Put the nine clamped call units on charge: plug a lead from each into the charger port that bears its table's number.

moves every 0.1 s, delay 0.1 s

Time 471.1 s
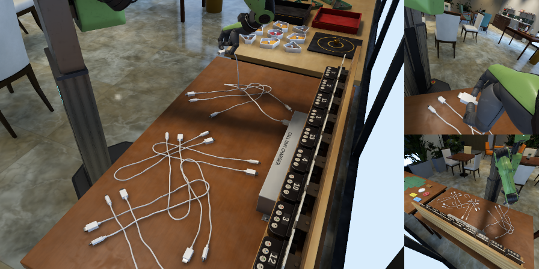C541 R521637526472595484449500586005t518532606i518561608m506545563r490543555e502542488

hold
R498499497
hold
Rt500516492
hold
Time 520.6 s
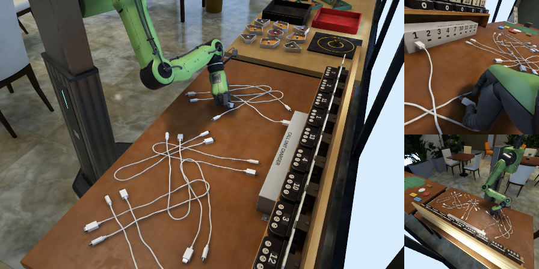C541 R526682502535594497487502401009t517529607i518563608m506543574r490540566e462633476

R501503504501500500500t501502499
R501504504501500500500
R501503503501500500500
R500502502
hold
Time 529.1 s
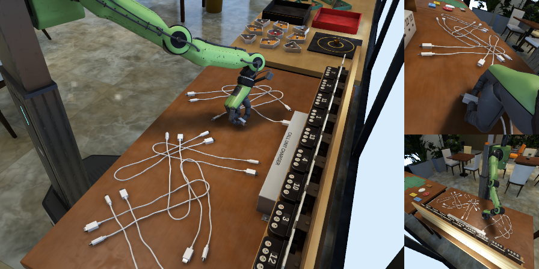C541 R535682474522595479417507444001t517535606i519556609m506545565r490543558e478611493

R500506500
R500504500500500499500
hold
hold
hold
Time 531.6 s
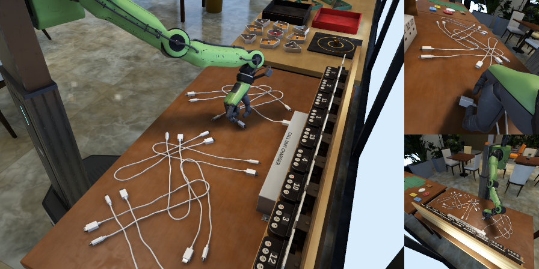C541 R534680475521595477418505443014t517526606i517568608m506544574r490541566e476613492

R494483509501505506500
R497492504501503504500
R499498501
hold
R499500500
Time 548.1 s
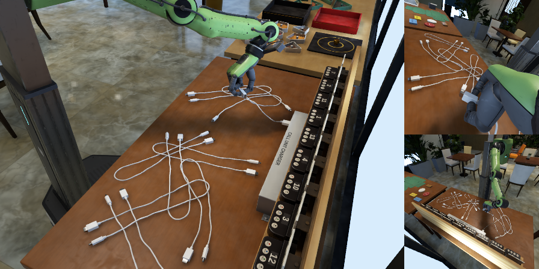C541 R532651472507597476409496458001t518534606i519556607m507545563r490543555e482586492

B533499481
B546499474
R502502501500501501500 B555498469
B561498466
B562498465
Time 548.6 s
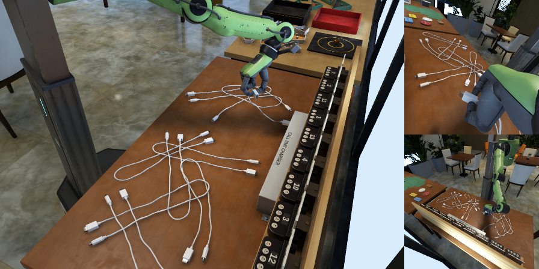C541 R544651471505597476406496467001t518534606i519556607m507545563r490543555e495586496

B560498467
B554498469
R500499500 B544499475
B532499483
R498498500 B517500491
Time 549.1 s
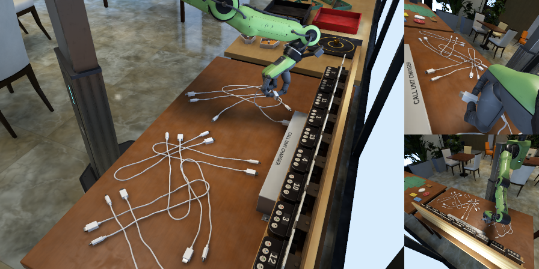C541 R559651470502597475403496476001t518534606i519556607m507545563r490543555e514586499

hold
hold
hold
hold
R502501501
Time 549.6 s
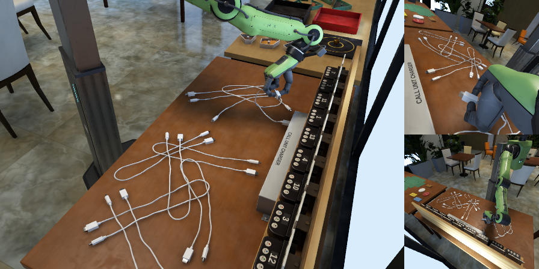C541 R561650470502597475403496478001t518534606i519556607m507545563r490543555e517586500

hold
hold
R497501499
R489511497498500503500
R478523494497499507500
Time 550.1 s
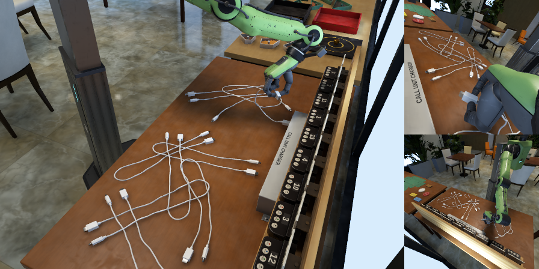C541 R561651469501597475403496478001t518534606i519556607m507545563r490543555e517586500

R469532491495498509500
R464535490495497510500
R462537490495496510500
R462536490496495509500
R465534490496495507500
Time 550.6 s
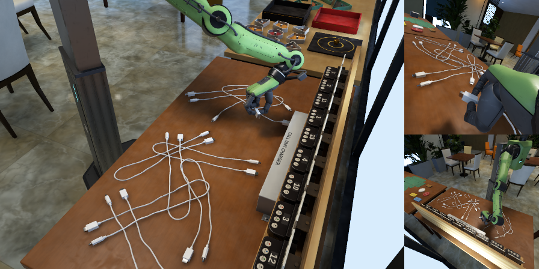C541 R545667465488594468405480475001t518534606i519556607m507545563r490543555e510597499

R470530492497495505500
R478524494498496503500
R486519496500497501500
R494511498500498500500
R498504500
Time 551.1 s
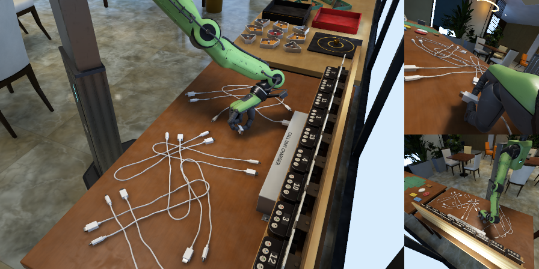C541 R531681461484591463410471468001t518534606i519556607m507545563r490543555e501607497

hold
hold
R500502500501500499500
R500505500
R500506500501500498500
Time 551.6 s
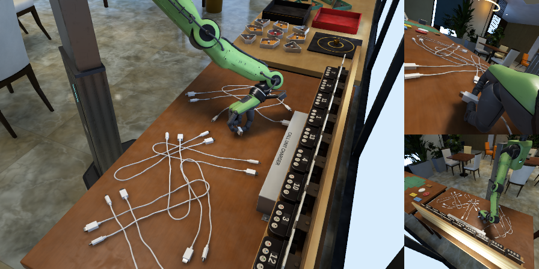C541 R530683461485592463410472468001t518534606i519556607m507545563r490543555e501608497

R501505500
R501503500
hold
hold
Rt501504498i501497499
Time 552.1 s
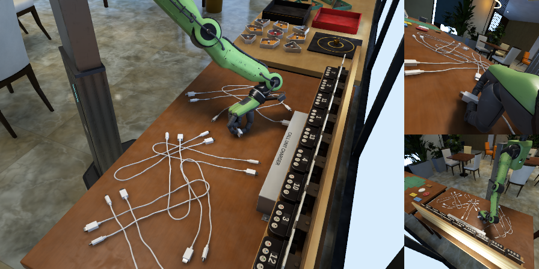C541 R531685461486592464409474467001t518534606i519556607m507545563r490543555e501607498

Rt500501499i500499499
Rt500499500i500501500
Rt500497500i499502500
Rt500496502i500503500
Rt500496501
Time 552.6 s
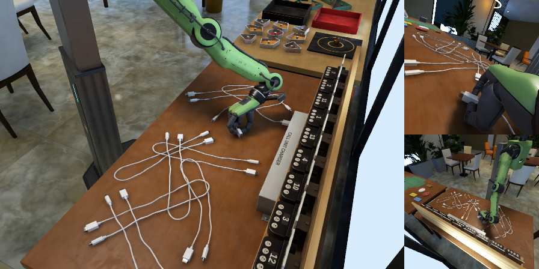C541 R531685461486592464409474467003t518533606i518558608m507545563r490543555e501607498

Rt500497500
hold
Rt500497500
Rt500496501
hold
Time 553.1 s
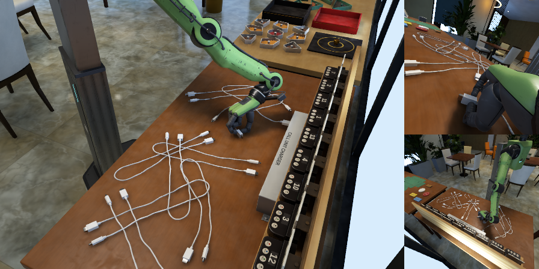C541 R531684461487592464409474467005t518532605i518560608m507545563r490543555e502607498

R499496500499500502500t499496502
R499490501498500503500
R496484503498503506500t499499501i499501500m500500502r500499502
R494483505499505507500t500503500i499502500m500499506r500499505
R495488505499504505500r500497506
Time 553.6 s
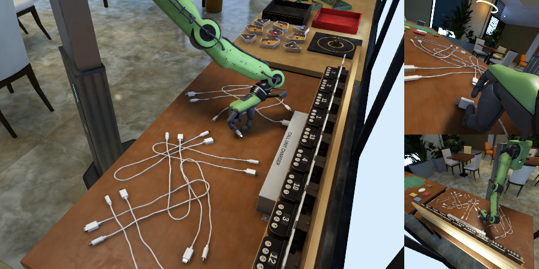C541 R530680461481591463410469470009t517529607i518561608m507545564r490542557e501608497

Ri500501500m500500506r500498506
Rm500500506r500499505
Rr500500504
hold
R504501501500500498500m499500501
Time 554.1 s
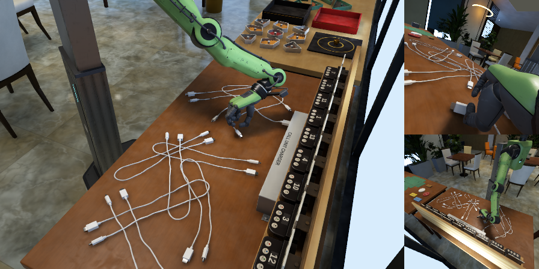C541 R529678462477590463410466472006t517532607i518562608m507544573r490540565e502607498

R510501501501499495500
R514501501502499494500m500500501
R513502500502499495500
R509505501502499495500
R505508500502499496500
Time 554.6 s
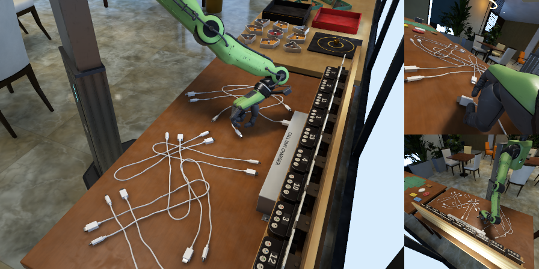C541 R534679463485592465408474470006t517532607i518562608m506544574r490540566e504605499

R501508500
R497505498
R494503497499500501500
R493502497499500502500
R494502497499500502500
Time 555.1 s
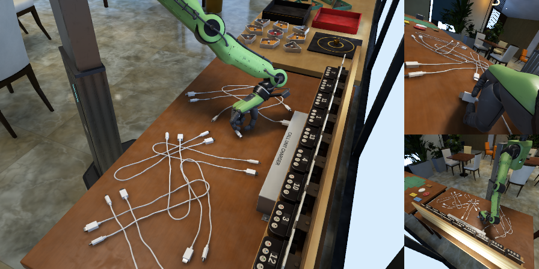C541 R534682462486593465408475470006t517532607i518562608m507544574r490540566e504604499

R494502498
R494502497499500501500
R493503497499501501500
R493503497499501501500
R494502498500500502500
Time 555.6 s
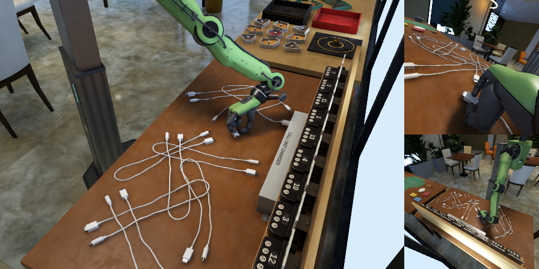C541 R530683460484592464408473471006t517532607i518562608m507544574r490540566e503606499

R496501499500500501500
hold
hold
hold
R498500499500500501500
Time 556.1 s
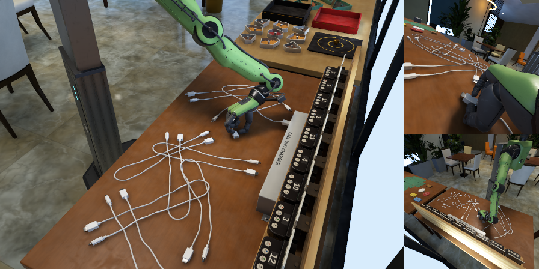C541 R529684460483592464409471471006t517532607i518562608m507544574r490540566e503606499

R496500499499500501500
R495500499499500502500
R496500500
R497501499
R497503499
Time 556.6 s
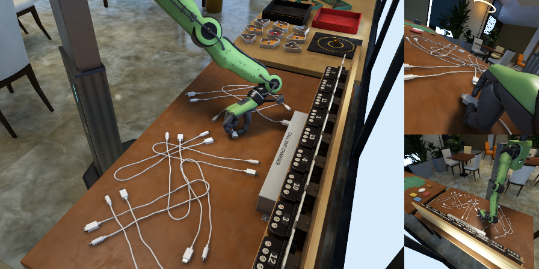C541 R527684459481591463409469471006t517531607i518562608m507544574r490540566e502607498

hold
hold
hold
Ri500497500
Rt501507497i501493497m500500499r500500499
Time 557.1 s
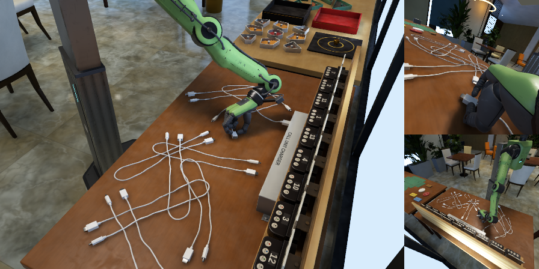C541 R527684459482591463409470471006t518532606i518562608m507544574r490540566e502606499

Rt501514493i502487493m500500497r500500497
Rt502520489i504482488
Ri504482489m500500497r500500497
Rm500500497r500500497
Rm500500497
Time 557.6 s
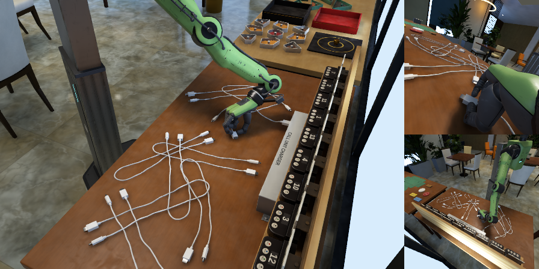C541 R527684459482591463409470471005t517533606i518562608m507544571r490540563e502606499

Rm500500497r500500497
hold
Rm500500497r500501497
hold
Rm500500497
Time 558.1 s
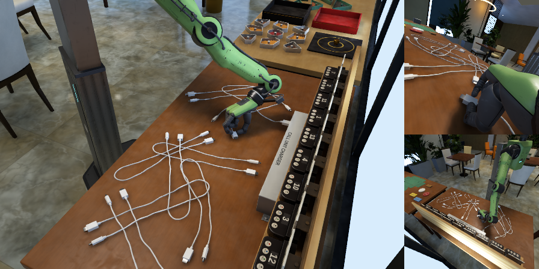C541 R527684459482591463409470471005t517533606i518562608m507544566r490541558e502606499

Rm500501497r500501499
R498502500t502516492i503485491
R500501501500499500500t502513494i503488493r500501499
R502501504500498500500t501511495i502489494r500501499
R504501506501497500500t501509496i502491495r500501499
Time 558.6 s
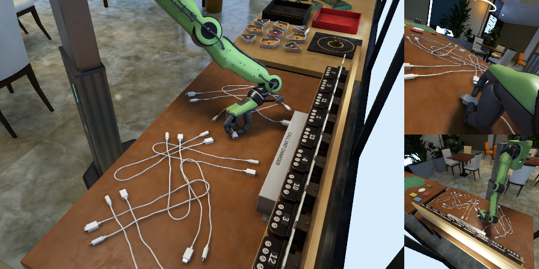C541 R528684460482591463409470470005t517533606i519562608m507545563r490542556e502607498

R504501508501496499500t501508496
R505501511500494498500t501507497i501492496
R505501513501491497500i501493496
R505501513502490497500t501506497
R506501514503489496500
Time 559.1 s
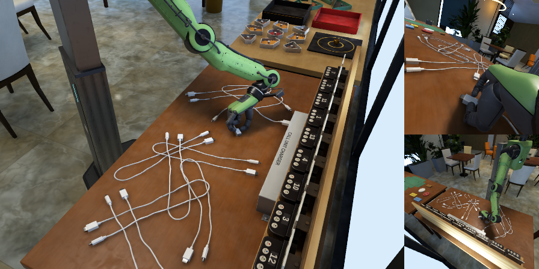C541 R531684464489592463412474460005t518533606i518562608m507545563r490543555e496611497

R507501514503489494500i501493497
R507501514503489494500
R507501513504489494500t501507497
R507502513505488494500
R507502512505489494500
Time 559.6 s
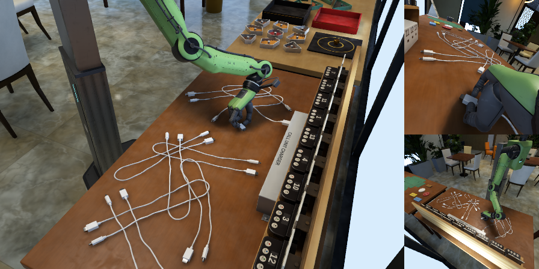C541 R535684471505595468420485443005t518533606i518562608m507545563r490543555e487617493

R506502511505489495500
R505502510504489495500
R504502507504489496500
R503503505504489497500
R502502503503491498500
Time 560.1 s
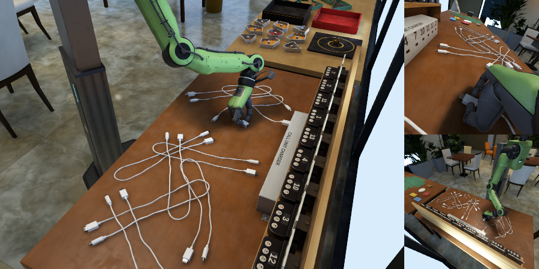C541 R538684476519596477432496427005t518533607i518561607m507545563r490543555e479620489

Rt500508496i501493498
hold
hold
R501500500500500500500
hold
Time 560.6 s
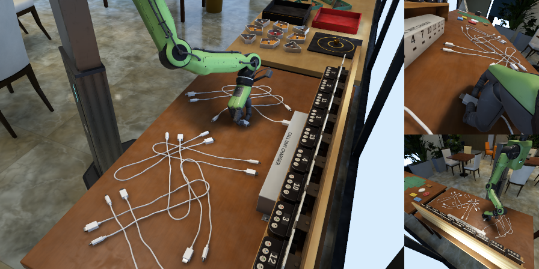C541 R538684477521596480436498423005t518533607i518561607m507545563r490543555e477620487

hold
R500501500
R500500500
hold
hold
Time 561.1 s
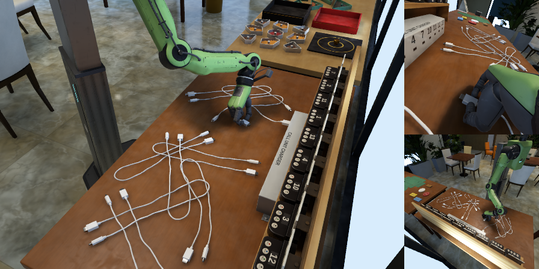C541 R538684477521596480436498423005t518533607i518561607m507545563r490543555e477620487

hold
Rt500506497i501495498
R500502500t500502499i500499499
R500503501t500499500i500501500
R500504502
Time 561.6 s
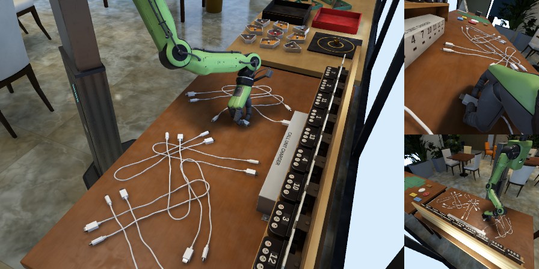C541 R538684477521596480436498423006t518532607i518561607m507545563r490543555e477620487

R498504502501499500500i500500501
R498503502
R497501502i500499500
Rt500501500
hold
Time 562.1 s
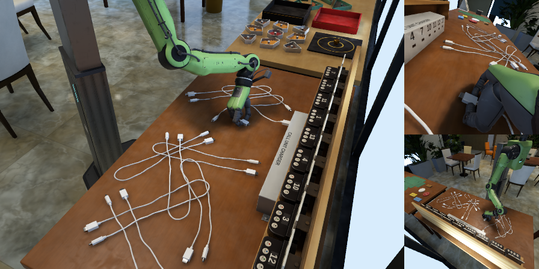C541 R537686478521596481437499423007t518531607i518562608m507545563r490543555e476621487

hold
Rt500504498i501497499m500499511r500497510
Rt500508496i501493497m500499508r500498508
Rt500509495i501492496m500500503r500500503
Ri501492496m500500497r500500497
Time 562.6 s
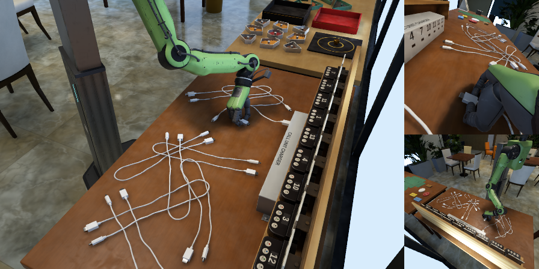C541 R537686478521596481437499423005t518533606i518562607m507544571r490540563e476621487

R500500500r500500497
Rt501508496m500500497r500501497
Rm500500497r500501497
hold
Rm500501497r500501498
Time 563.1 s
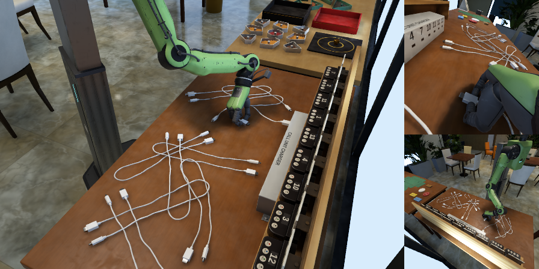C541 R537686478521596481437499423005t518533606i518562607m507544566r490542558e476621487

hold
hold
R500492500499501500500
R501483500498500500500
R506473496497497501500
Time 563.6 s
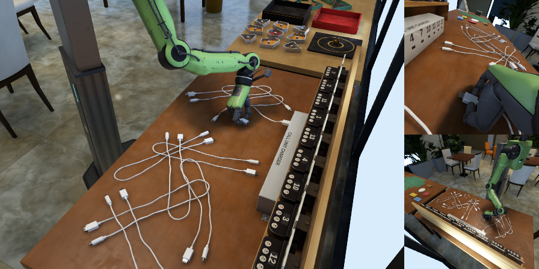C541 R538683478521596480436498423005t518533606i518562607m507545563r490543556e476621487

R512468491497494503500
R524469482498491504500
R533475477499488505500
R534480476500487504500
R529485479500488502500t501509496i502491495
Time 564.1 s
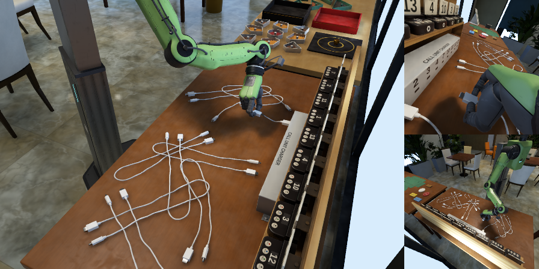C541 R548669470519596480449492414005t518533606i518562607m507545563r490543556e482615482

R517491487500493501500t501511495i502489494
Rt501509496i502491495r500501499
Rt501508497i502492496
hold
Ri501492496 B501500499
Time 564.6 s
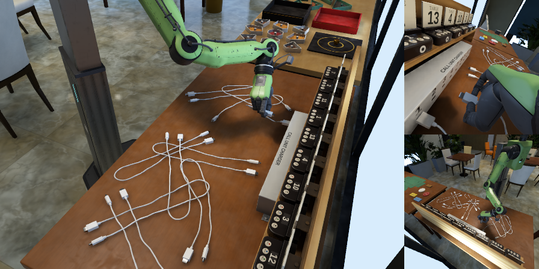C541 R555666466519596482457491410005t518533606i519562607m507545563r490544555e486612480

B510500494
B525500483
B539499472
R503502501 B545498467
B541499471
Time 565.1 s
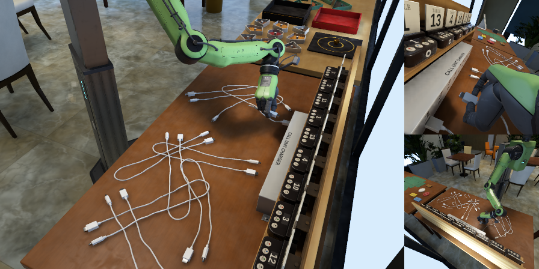C541 R560666464518596480452491413005t518533606i518562607m507545563r490544555e491612481

R499500498500500500500 B527499482
R497498499
hold
hold
hold
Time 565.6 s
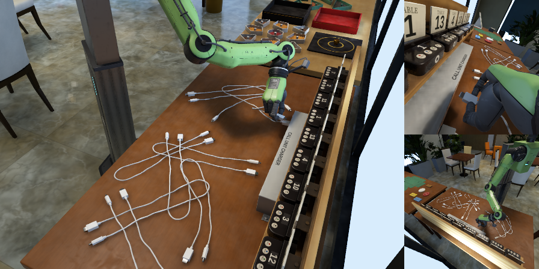C541 R564666461517596480448491415005t518533606i518562607m507545563r490544555e497612482

hold
hold
hold
R499499500
hold
